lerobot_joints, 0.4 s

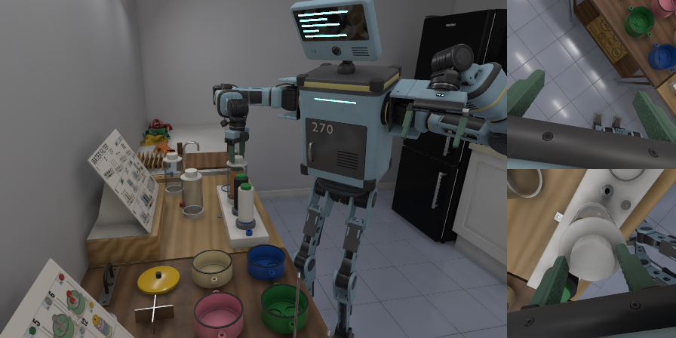R joints 101 73 -92 132 -93 88 -36, 331 -313 243, 1 -1 -100, -100 -10 -1, 60. L joints 79 71 -27 122 -93 110 -138, 395 392 456, 44 -1 -90, 0 -100 1, 110. Torso joints 502. Base. Camera 1313 535 654, -75 -58 -33, -62 79 1
{"right_j1.pos": 101.0, "right_j2.pos": 72.5, "right_j3.pos": -92.2, "right_j4.pos": 131.9, "right_j5.pos": -92.6, "right_j6.pos": 88.3, "right_j7.pos": -36.2, "right_grip.pos": 54, "left_j1.pos": 79.4, "left_j2.pos": 71.4, "left_j3.pos": -27.3, "left_j4.pos": 121.7, "left_j5.pos": -93.5, "left_j6.pos": 110.1, "left_j7.pos": -138.2, "left_grip.pos": 100, "t1.pos": 501.6, "forward.pos": 0.0, "left.pos": 0.0, "turn_left.pos": 0.0}

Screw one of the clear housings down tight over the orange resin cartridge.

{"right_j1.pos": 99.1, "right_j2.pos": 72.8, "right_j3.pos": -90.3, "right_j4.pos": 132.0, "right_j5.pos": -92.9, "right_j6.pos": 88.6, "right_j7.pos": -83.7, "right_grip.pos": 54, "left_j1.pos": 79.4, "left_j2.pos": 71.4, "left_j3.pos": -27.3, "left_j4.pos": 121.7, "left_j5.pos": -93.4, "left_j6.pos": 110.1, "left_j7.pos": -138.2, "left_grip.pos": 100, "t1.pos": 501.4, "forward.pos": -0.1, "left.pos": 0.0, "turn_left.pos": 0.0}
